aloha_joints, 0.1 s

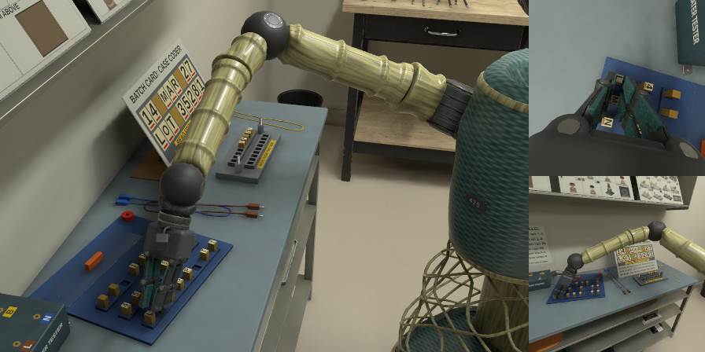R joints 118 31 51 86 109 39 14, 953 -114 49, 44 29 -85, 54 -84 0, 15. Torso joints 451. Base. Camera 1295 830 939, -45 -72 -52, -85 53 1
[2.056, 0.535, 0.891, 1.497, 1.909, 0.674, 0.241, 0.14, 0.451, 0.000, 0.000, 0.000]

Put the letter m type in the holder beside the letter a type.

[2.058, 0.535, 0.895, 1.495, 1.913, 0.679, 0.238, 0.08, 0.451, 0.000, 0.000, 0.000]
